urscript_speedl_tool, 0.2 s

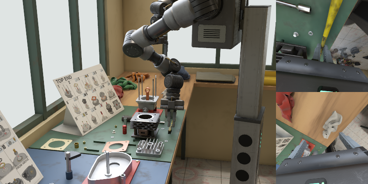R 121 345 2001, 0 100 0, 83 0 56, 110. L 153 592 1458, -8 94 -33, 97 0 -24, 11. Base. Camera 1435, 0 28 96, 100 1 0

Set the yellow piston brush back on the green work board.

speedl(in_tool([0.000, 0.000, 0.000, 0.00, 0.00, 0.00]), a=5) # right
rq_move(0) # right
speedl(in_tool([0.010, 0.001, 0.038, 0.00, 0.00, 0.00]), a=5) # left
rq_move(255) # left
set_base([0.000, 0.000, 0.00])
